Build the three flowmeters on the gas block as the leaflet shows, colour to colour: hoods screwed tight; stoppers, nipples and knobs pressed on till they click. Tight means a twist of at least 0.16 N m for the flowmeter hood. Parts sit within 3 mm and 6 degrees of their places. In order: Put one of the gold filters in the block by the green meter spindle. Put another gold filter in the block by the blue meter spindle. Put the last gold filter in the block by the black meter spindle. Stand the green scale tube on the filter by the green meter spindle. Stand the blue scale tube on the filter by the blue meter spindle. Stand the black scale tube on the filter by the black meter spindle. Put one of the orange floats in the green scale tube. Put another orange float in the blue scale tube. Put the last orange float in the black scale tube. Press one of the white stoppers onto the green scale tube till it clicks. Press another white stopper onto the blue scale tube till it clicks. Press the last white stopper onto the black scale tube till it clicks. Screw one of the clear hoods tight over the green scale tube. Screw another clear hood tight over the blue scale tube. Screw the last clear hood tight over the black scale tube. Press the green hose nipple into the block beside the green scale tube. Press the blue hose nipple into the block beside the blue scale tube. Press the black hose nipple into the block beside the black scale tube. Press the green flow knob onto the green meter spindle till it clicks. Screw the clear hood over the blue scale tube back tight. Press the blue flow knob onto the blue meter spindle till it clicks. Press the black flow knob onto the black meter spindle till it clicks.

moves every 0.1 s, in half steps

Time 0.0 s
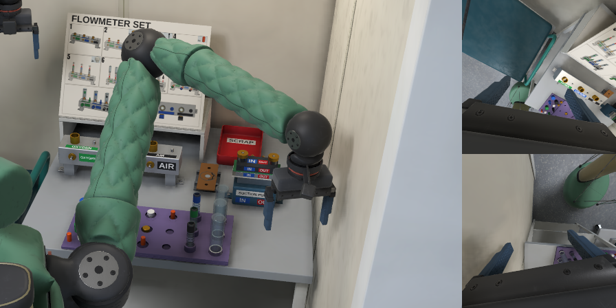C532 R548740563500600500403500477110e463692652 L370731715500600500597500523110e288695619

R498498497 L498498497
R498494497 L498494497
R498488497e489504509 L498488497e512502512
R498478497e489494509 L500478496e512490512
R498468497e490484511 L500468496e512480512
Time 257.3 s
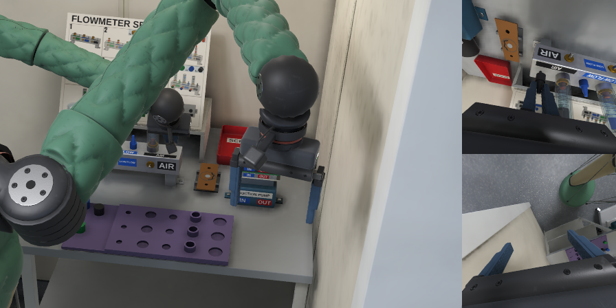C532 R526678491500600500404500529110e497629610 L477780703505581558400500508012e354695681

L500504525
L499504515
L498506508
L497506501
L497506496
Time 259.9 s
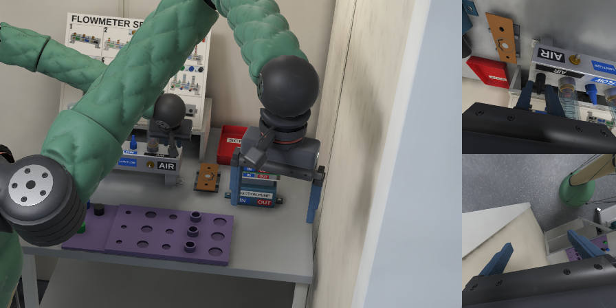C532 R526678491500600500404500529110e497629610 L478786706503581558400499508026e356699681

L497492496
L497476485
L490460467498500499512
L470458442489500499500e478482506
L448468421479500500500e459488512
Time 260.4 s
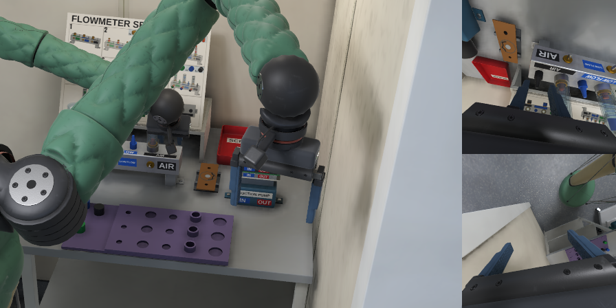C532 R526678491500600500404500529110e497629610 L475780700504583556400499508038e352695682

L428482410471500502500e441502516
L421496411467500502500e437516515
L418506412464498503500
L418512409462498502500
L418524409464500503500
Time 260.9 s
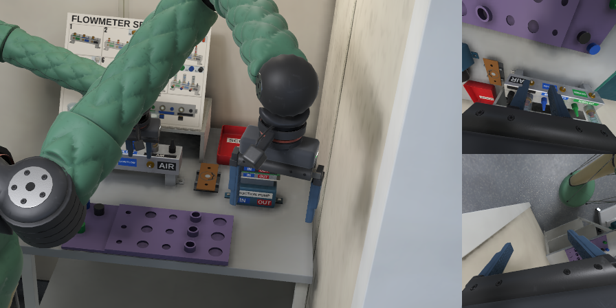C532 R526678491500600500404500529110e497630610 L455779676502596529400500508038e334698686

L422530414466500504500
L421538411464500503500e438554505
L422544414464500503500e437558502
L424548417467500502500e441558500
L427554421469500503500
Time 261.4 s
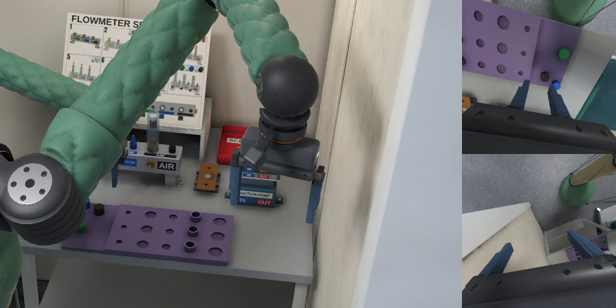C532 R526678491500600500404500529110e497629610 L435790654500600500400500508038e316710688

L435552428471500502500
L442550436474500502500
L459546455481500501500
L479534477490500501500
L490518490
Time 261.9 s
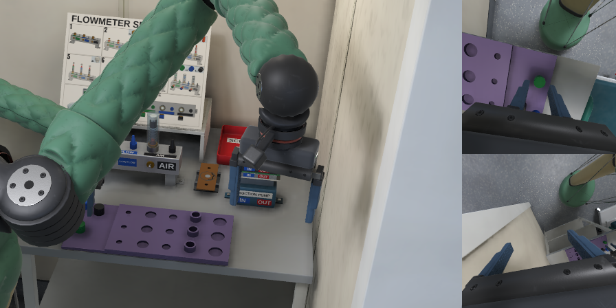C532 R526678491500600500404500529110e497629610 L423801641499598481400500508038e306723686

L496504495
hold
hold
hold
hold
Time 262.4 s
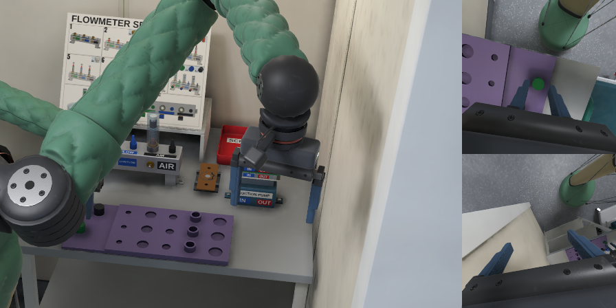C532 R526678491500600500404500529110e497629610 L423803641498598480400500508038e305724686

hold
L497498501
hold
hold
hold
L497518496
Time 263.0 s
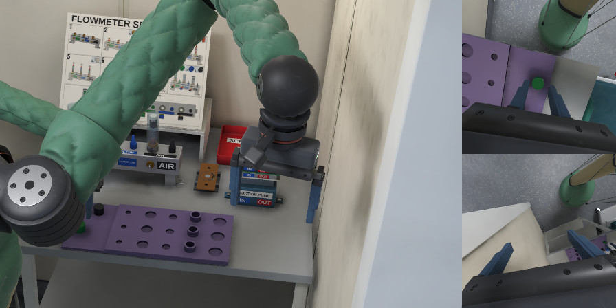C532 R526678491500600500404500529110e497629610 L423803641498598480400500508038e305724686

L497538496e506520497
L497540496
L498530499
L498516499
hold
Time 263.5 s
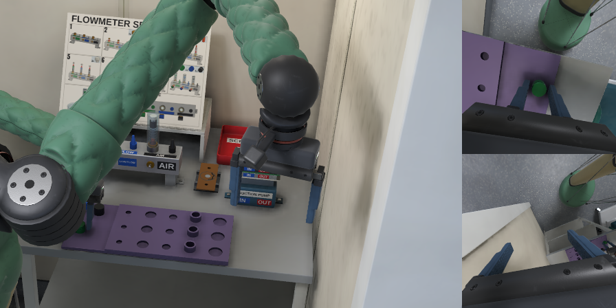C532 R526678491500600500404500529110e497629610 L423812641498598480400500508038e306728685

L498498499
L498498499501500498462
hold
hold
hold
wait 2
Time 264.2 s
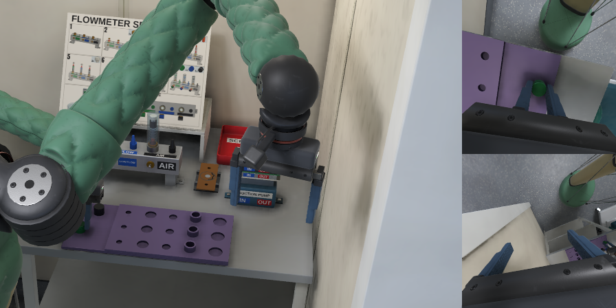C532 R526678491500600500404500529110e497629610 L423812641499598481400500508027e306728685

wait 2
L495476502504500500500
L493458508512500500500
L487460523529500498500
L480476537548500496500
L476486544557500497500
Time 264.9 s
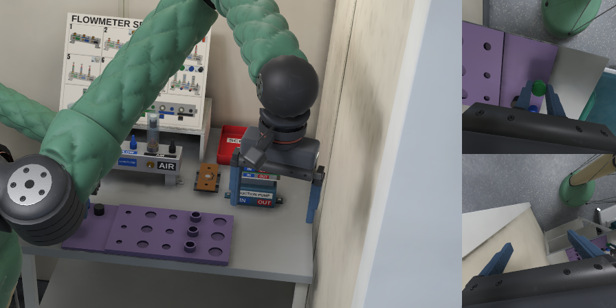C532 R526678491500600500404500529110e497629610 L421805644500600496400500508027e305719686

L476492544557500497500
L476494544557500497500e520470504
L478492545557500495500e526474503
L477492542557500497500e528480504
L477488542557500497500e534488500
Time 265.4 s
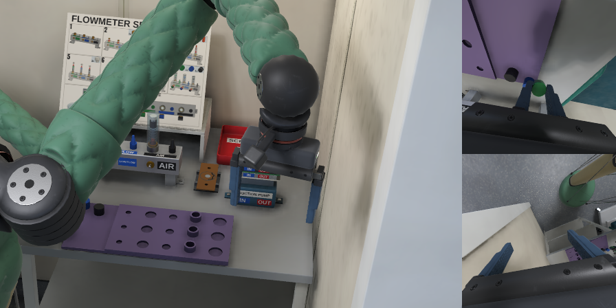C532 R526678491500600500404500529110e497629610 L415804658504586550400500508027e310711688

L477488542557500495500e537492500
L478486540557500495500
L476486539557500497500
L476484539557498497500
L476484548557498497500
